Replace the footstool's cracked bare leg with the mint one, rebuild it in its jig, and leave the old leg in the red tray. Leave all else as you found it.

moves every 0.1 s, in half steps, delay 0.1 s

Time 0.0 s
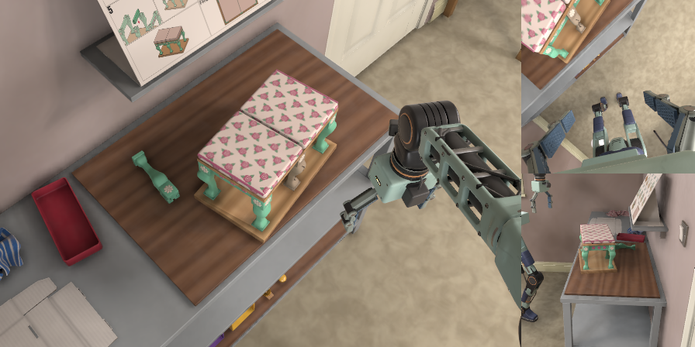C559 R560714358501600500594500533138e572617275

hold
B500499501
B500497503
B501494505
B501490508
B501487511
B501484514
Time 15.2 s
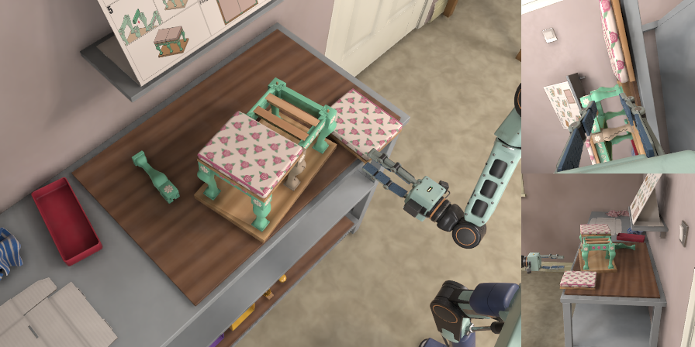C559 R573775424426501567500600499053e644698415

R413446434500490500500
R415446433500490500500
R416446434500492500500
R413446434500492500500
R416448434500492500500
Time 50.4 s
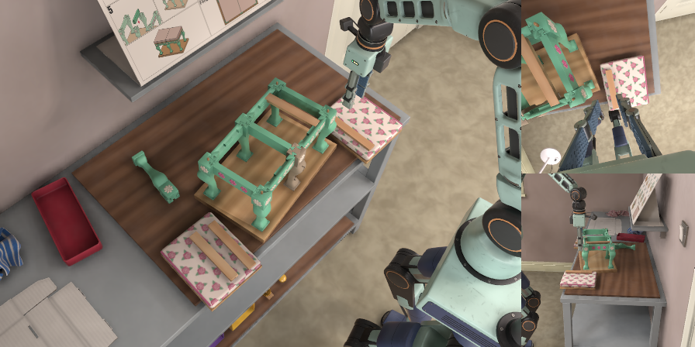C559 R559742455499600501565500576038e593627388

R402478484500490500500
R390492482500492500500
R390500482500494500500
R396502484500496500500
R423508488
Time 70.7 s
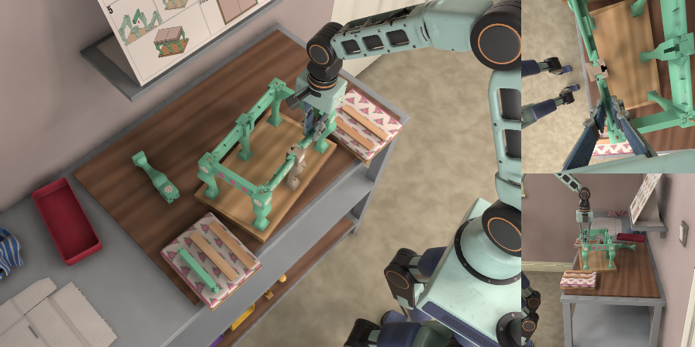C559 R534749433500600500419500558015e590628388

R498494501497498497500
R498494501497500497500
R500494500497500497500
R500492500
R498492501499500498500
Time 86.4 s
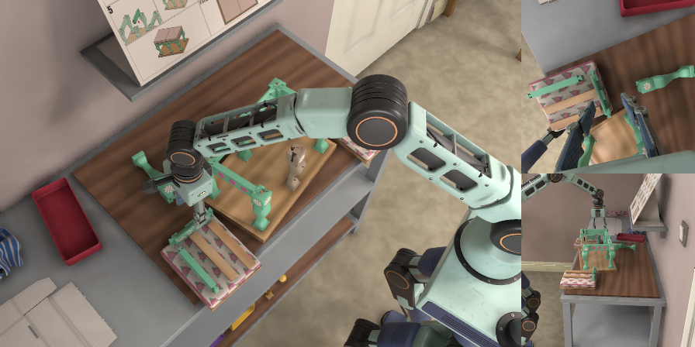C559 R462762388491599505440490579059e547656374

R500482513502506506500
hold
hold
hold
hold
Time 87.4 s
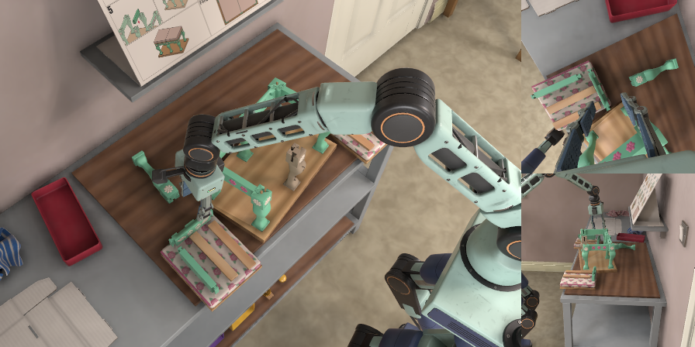C559 R466757386485599507445486582059e554650370

B451519501
B456517500
B468512500
B483506500
hold
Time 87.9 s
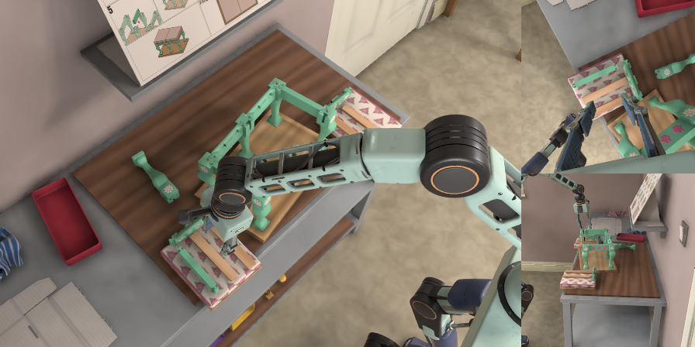C559 R480757366485599508445485582059e567650349

hold
hold
hold
hold
hold
R502484509501502502500
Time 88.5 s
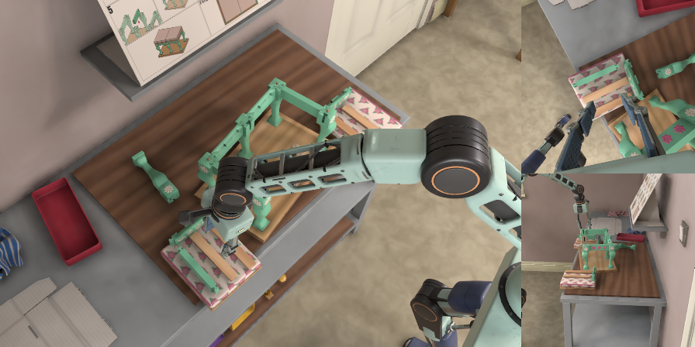C559 R479757366485599508445485582059e568650348

R505466522502506506500
R510442541504514515500
R518426555508522522500
R532418564507532531500
R544424567505540537500
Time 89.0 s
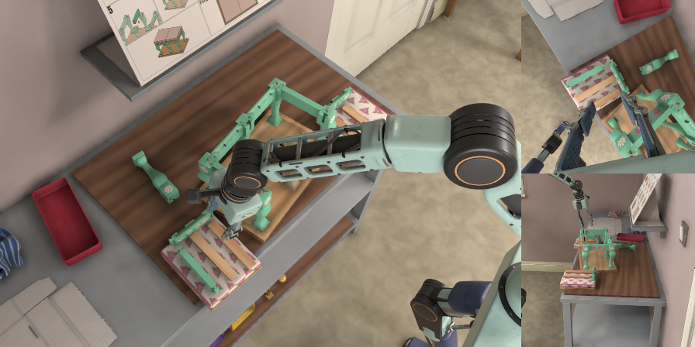C559 R482745374476596513456477587059e576641348

R558436572501544540500
R571448569498546542500
R585462570494546541500
R597474568490546539500
R596490561486544537500
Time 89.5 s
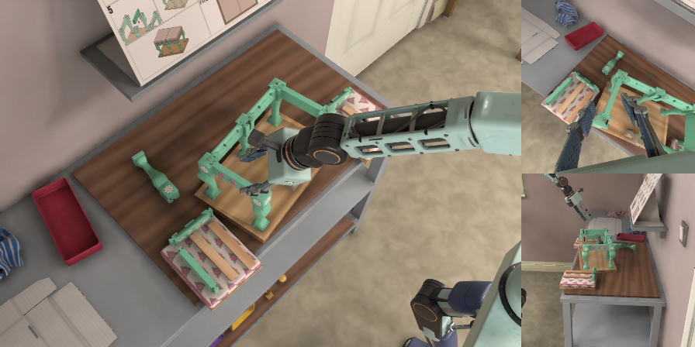C559 R499729392450582529504469595059e600624342

R591502552485540533500
R593518545483538529500
R600532538480538529500e548494528
R592542531481532521500
R573548521485522507500
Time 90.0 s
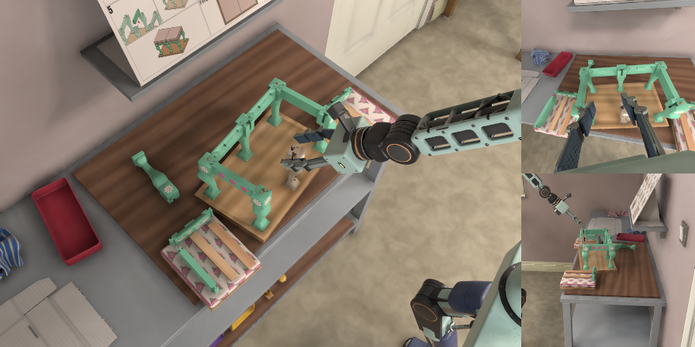C559 R525732406439569539547492588059e617619345

R540550521490516498500
R508546522495508497500
R491536518
R490522513
R494510505
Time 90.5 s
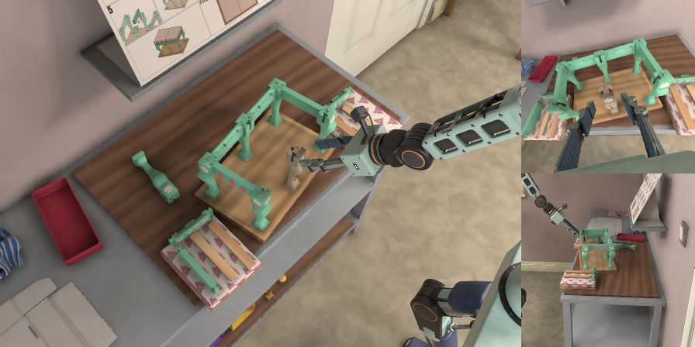C559 R534744412442571540557500582059e614622353

R497504503
hold
hold
R491508502500502500500
R482518507500504500500
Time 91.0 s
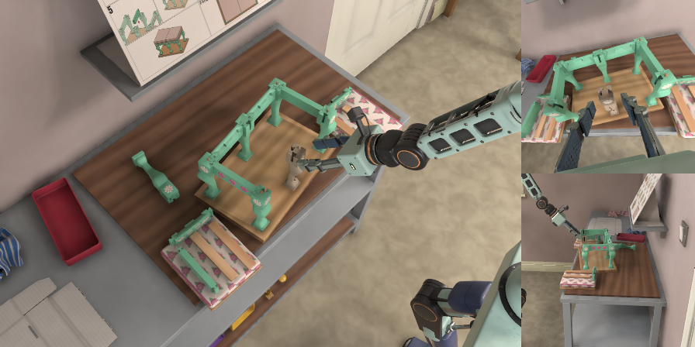C559 R533745412442571540557500582059e613623355

R474528513
R475528517
R481526515
R484520513
R491510505
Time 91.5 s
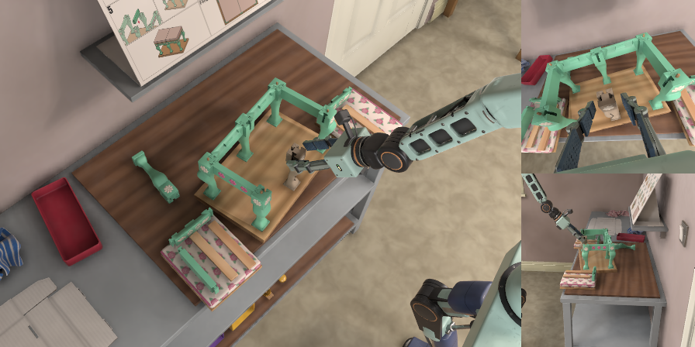C559 R527752416443571541559500581059e605627360

hold
hold
R500500500502500499460
R500500500500500500460
R500500500500500500460
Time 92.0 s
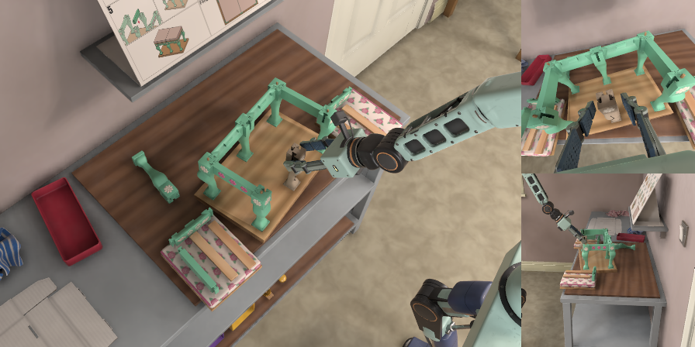C559 R526753416443571541559500581059e603629360

R501500502500500500460
R500500500500500500462
hold
hold
hold
R500488500
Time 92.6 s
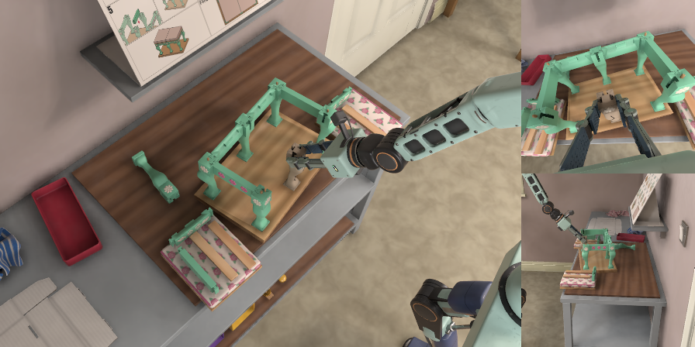C559 R526753416443571542559500581034e603629361

R500474500
R500452503501502502500
R502434509501506504500
R505418516494522518500
R506408526486540534500
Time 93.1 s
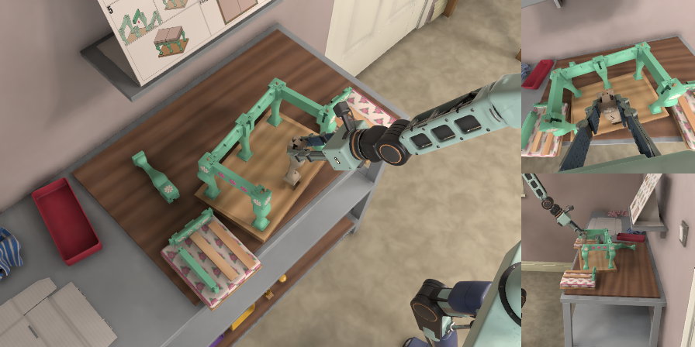C559 R526743417443570543560500580034e608624355

R499420521475552546500
R489438512467558552500
R477454500462558554500
R466462489459554554500
R455472480457552555500
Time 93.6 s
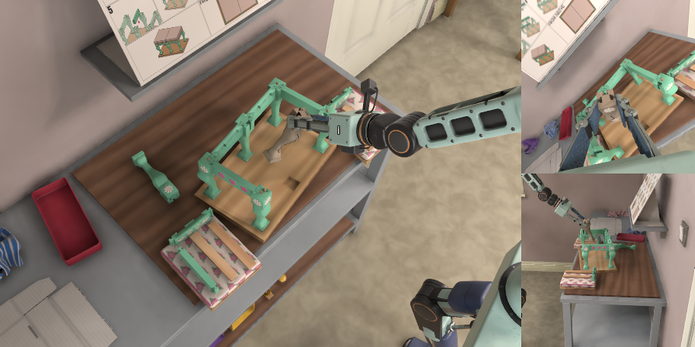C559 R524724421440558555580546539034e616620347

R445482470454550555500
R436494462453546553500
R427500454452542552500
R420506446455536546500
R419506445463526537500
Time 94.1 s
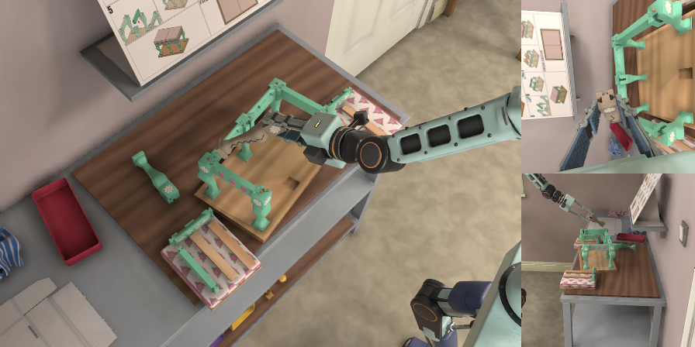C559 R508720412438552559549584477034e609622348

R434504456478514523500
R457502473490502510500
R480500488
R495500497
hold
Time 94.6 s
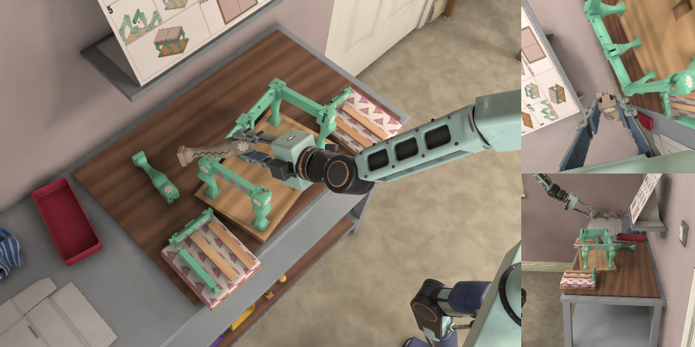C559 R493721402436551557529585456034e601625350

hold
hold
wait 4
B502501500
B508505500
R498500501 B515511500
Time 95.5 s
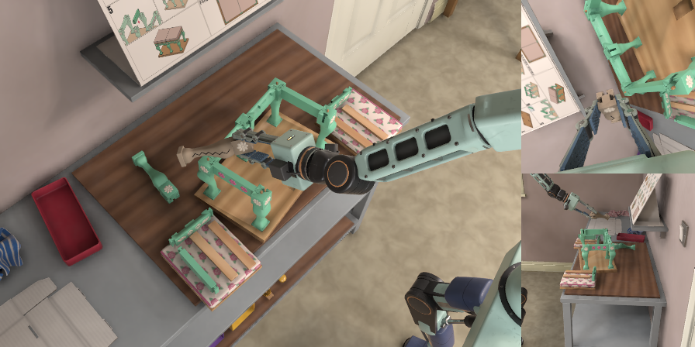C559 R493721402436551557529585456034e601625350

B523517500
B530522500
B536527501
B540530501
B544533500
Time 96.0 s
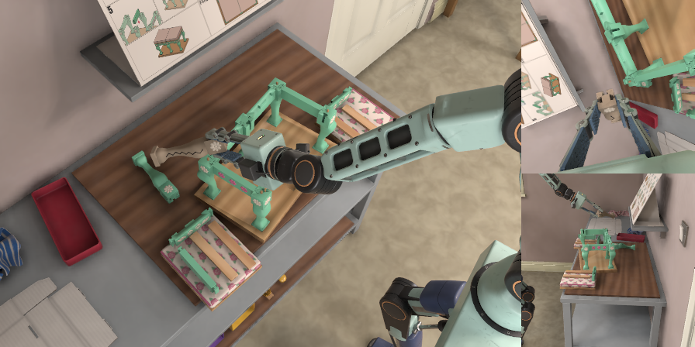C559 R477721402435551557529585456034e585625350

B547535500
B548536501
B548536501
B546534500
B543532500
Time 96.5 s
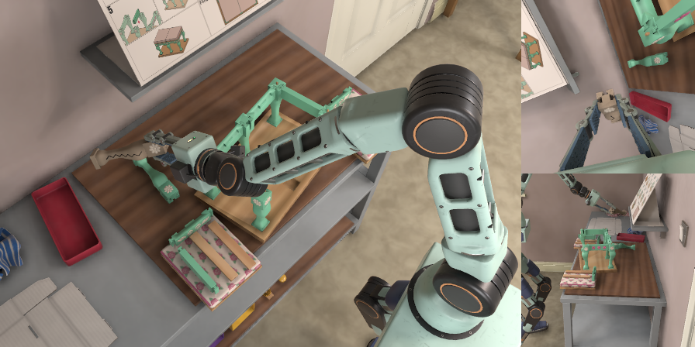C559 R444721400435551557529585456034e553625349

B540529500
B535526500
B528521500
B521516501
R503498500500500503500 B514510501
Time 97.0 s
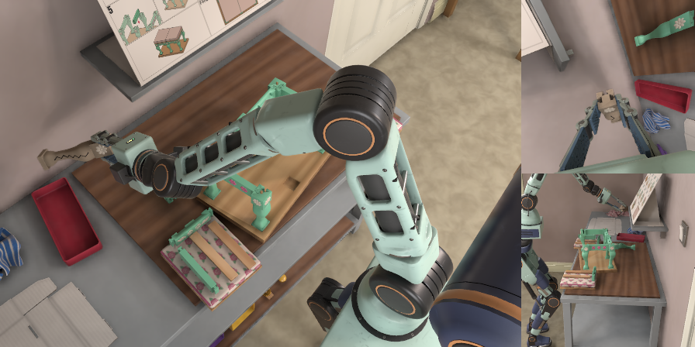C559 R419721400436551557529585456034e527625348

B506505500
hold
hold
hold
hold
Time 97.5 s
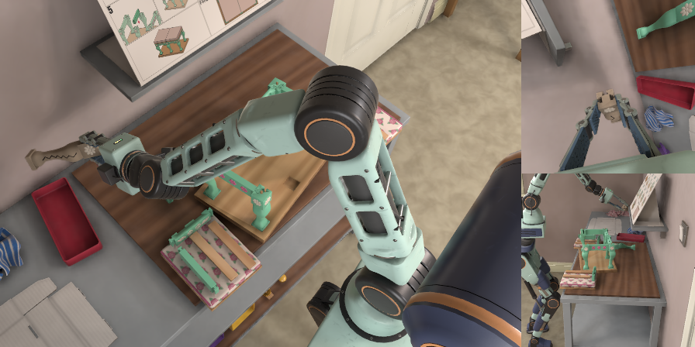C559 R415721399435551556528585456034e523626348

hold
R488502489498500501500
R476506476494500505500
R461518464483512514500
R456532458468526523500
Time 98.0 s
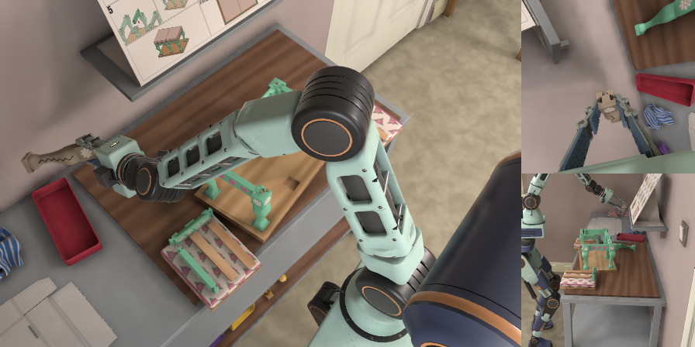C559 R412722397434551555527585454034e521626348

R457550460457538529500
R466562471451548532500
R473572476449554533500
R477580478449556533500
R478580479452558533500
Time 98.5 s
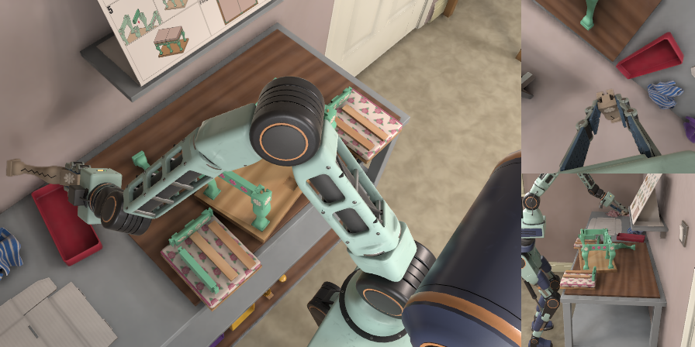C559 R402736388442557558483561422034e507636352

R478580482455560533500
R477580480458562534500
R478582479459562533500
R477590478467550526500
R477594480477536519500
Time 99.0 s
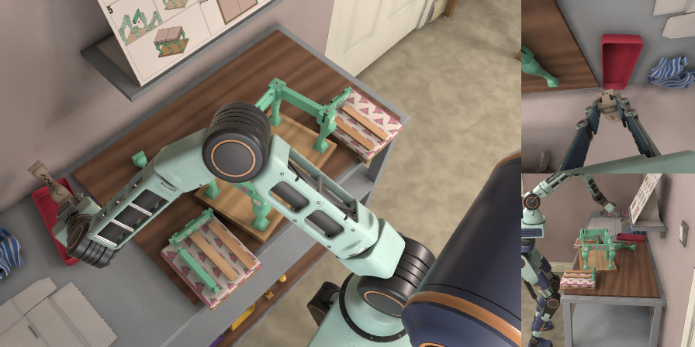C559 R395758383458567561426513434034e490655356

R483586485488520510500
R492566493
R499542498
R500522500
R502508499
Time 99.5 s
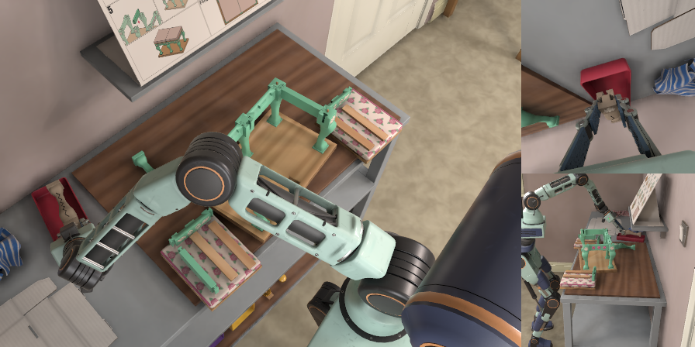C559 R392779380462571560415500447034e481670355

R502502499
hold
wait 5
R490494498
R480494498501498502500
R482510497
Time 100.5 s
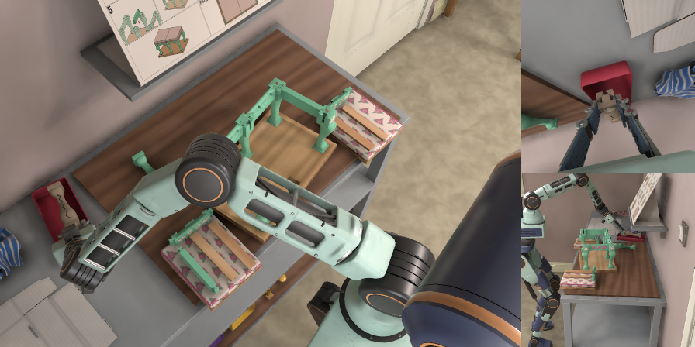C559 R391779380462571560416500446034e480671355

R489526499
R494534499
R498530501
R503518500
hold
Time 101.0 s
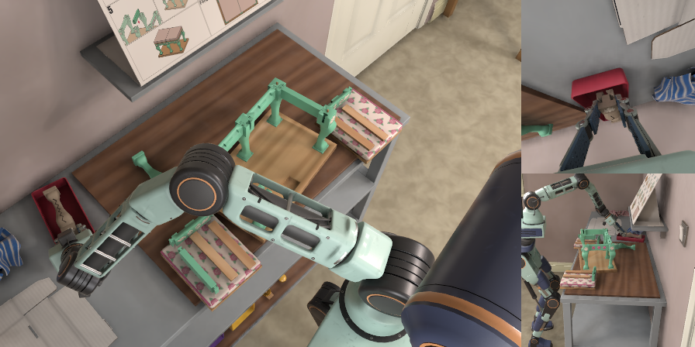C559 R388785379461570560416500446034e478677354

R500500500
hold
hold
R500502500
R500508500
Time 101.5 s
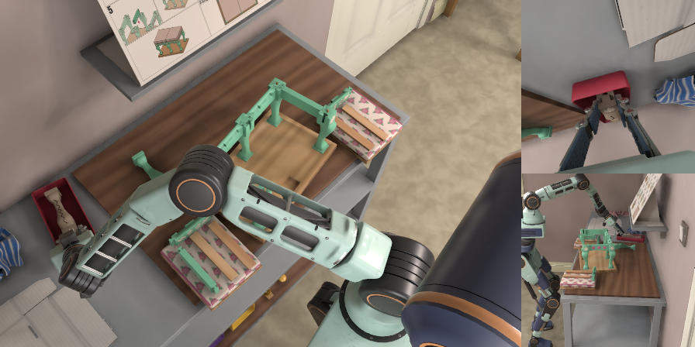C559 R388786379461570560416500446034e477677354

R500510500
R500510500
R500500500
hold
hold
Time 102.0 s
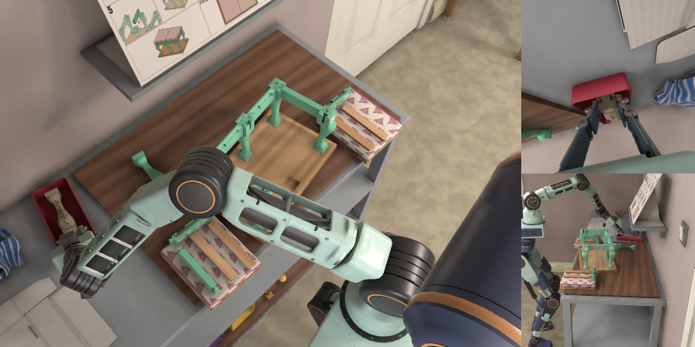C559 R388787380461570560416500446034e477678354

R502500499
hold
hold
R500500500500500500510
R500500500500500500507
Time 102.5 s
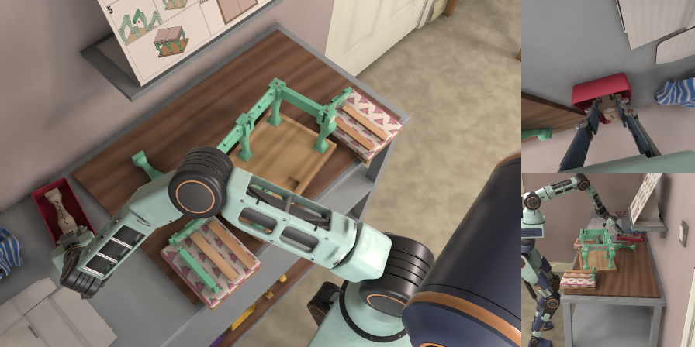C559 R388787379461570560416500446034e477678354

hold
hold
R502496499
R505482493
R508466488
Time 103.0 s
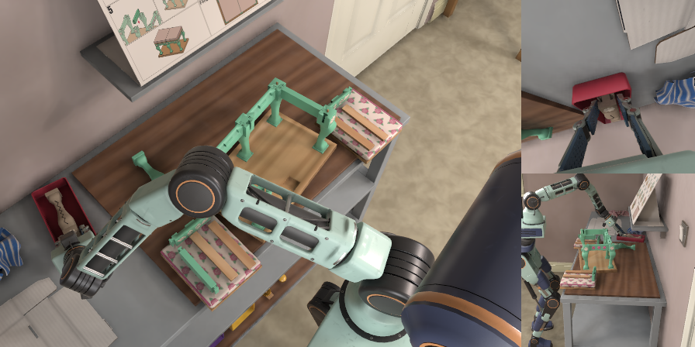C559 R389787379461570560416500446041e477678354

R513448484
R518440488500500497497
R528452506501502494500
R541472529502502490500
R558488556503498482500
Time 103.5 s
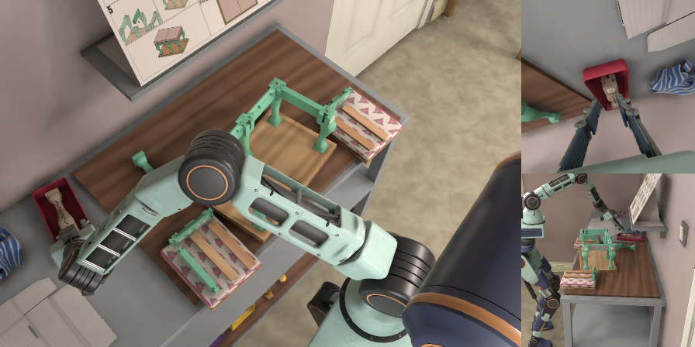C559 R394774378463571560416502446038e482667354

R571490576503494472500
R580490587501492466500
R581490589501490466500
R584492589499490467500
R583492587496492470500
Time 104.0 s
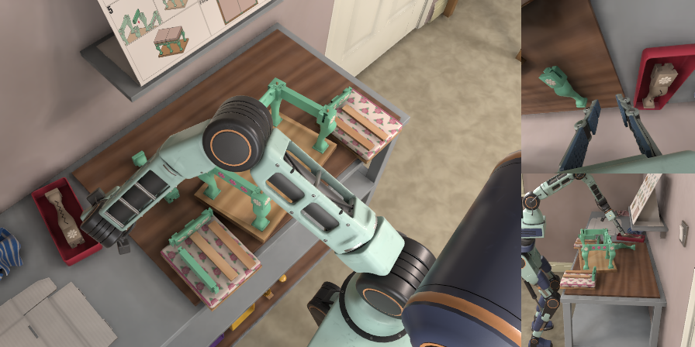C559 R414771399478577560424525440038e492658363

R572496580497498477500
R558504572497502484500
R534520555
R515530544500502497500e501524527
R504526527
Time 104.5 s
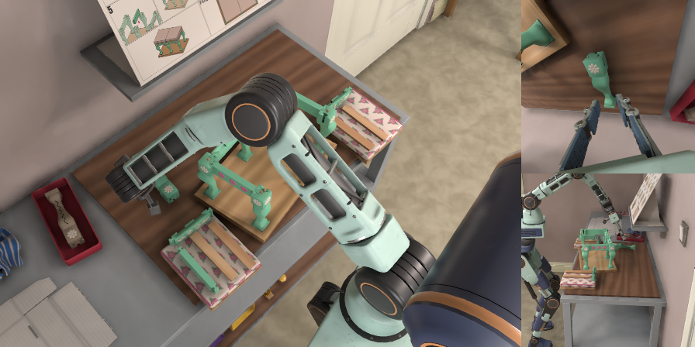C559 R430773419489581558429535438038e500655373

R497516512
R498506504
R498502501
hold
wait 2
R498504501
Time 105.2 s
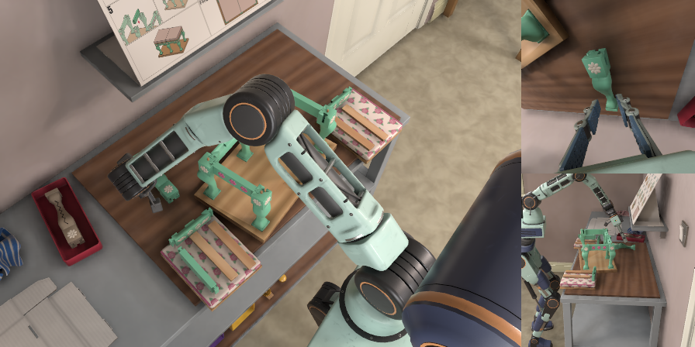C559 R430776422490581558429535439038e500659376

R495518509498500501500
R489532519498500504500
R492538525
R493534523498498501490
R497522518500498500500
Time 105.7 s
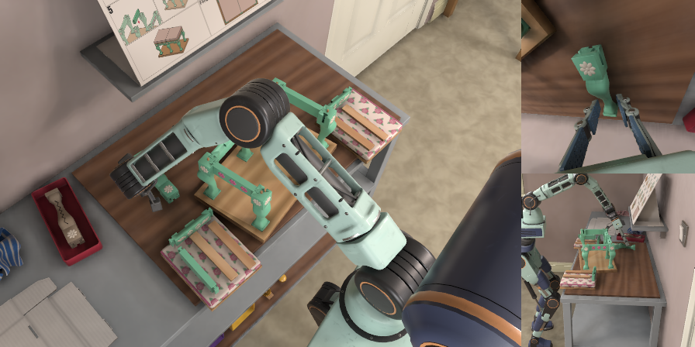C559 R428783426489581557429533439038e498664378

R499512511
hold
hold
R500502500500500500473
hold
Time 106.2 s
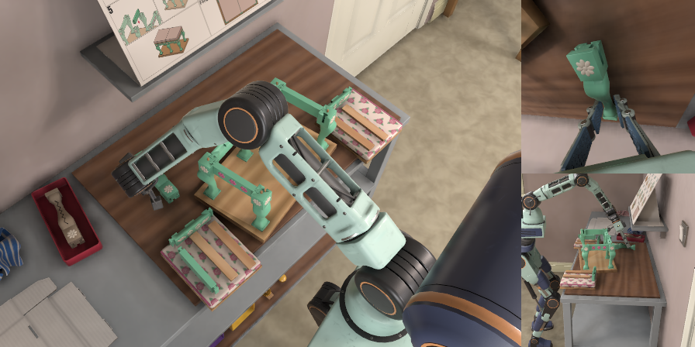C559 R427785427488581557429533438026e497667379

hold
hold
hold
hold
R500488500
R499468498
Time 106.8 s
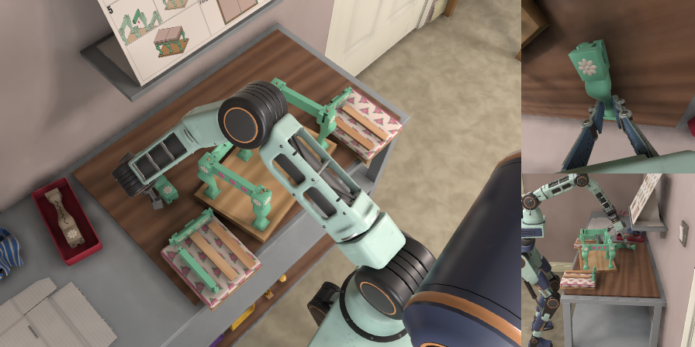C559 R428785427488581557429533438020e497667379

R500438497
R503416495502496496500
R506408488516474487500
R508416481529450479500
R508428481539436472500
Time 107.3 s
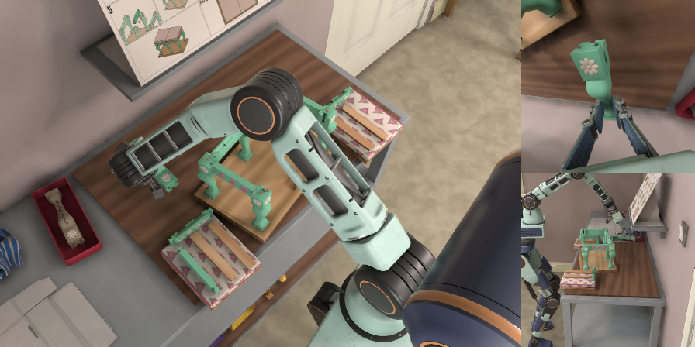C559 R428766425485577562440542432020e503655375

R506438482541430467500e524450463
R506444482541428465500
R508444481542430463500
R505442478544432465500
R504440479545432467500
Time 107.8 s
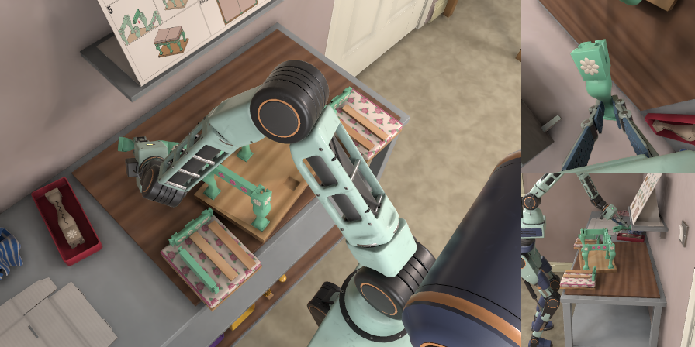C559 R430750419461559571506579438020e510640364

R505436478546432465500
R507436477546434465500
R506434469548436467500
R505436465544444472500
R502450465530462483500
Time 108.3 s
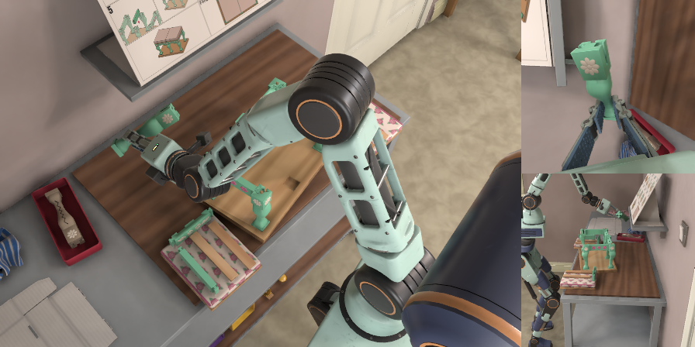C559 R433732412435545562555584497020e522629356

R501470469515480493500
R499488483506492498500
hold
hold
hold
R500498500
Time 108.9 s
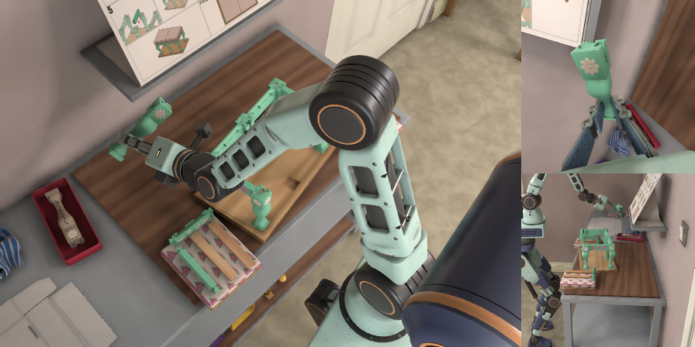C559 R433727407429542557559580514020e528624351

B498499500
B494496500
B488491500
B481486500
B474481500
B468477500
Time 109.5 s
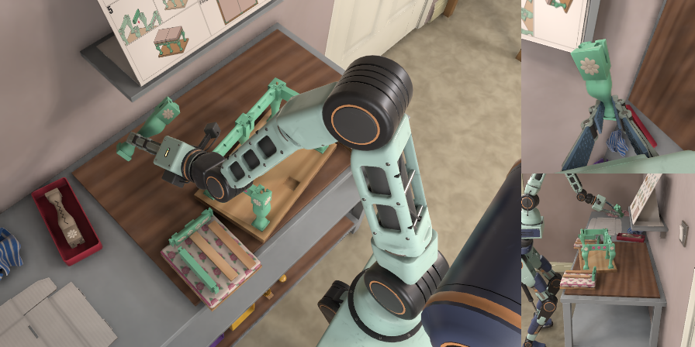C559 R439727407430542557559580514020e534624351

B463473500
B459470500
B456468499
B453466499
B451464500
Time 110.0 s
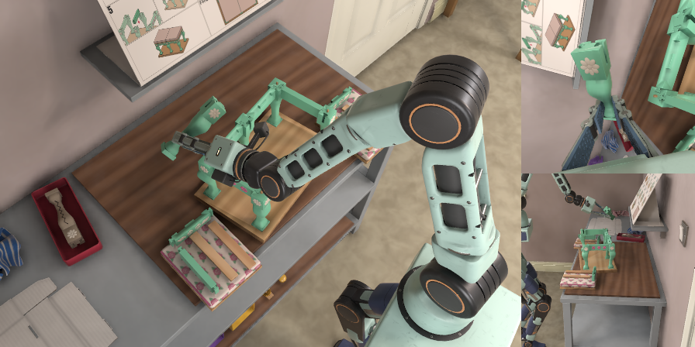C559 R464727408430542557559580514020e560624352

B449463500
B449463500
B450463500
B451464500
R500500500 B453466500
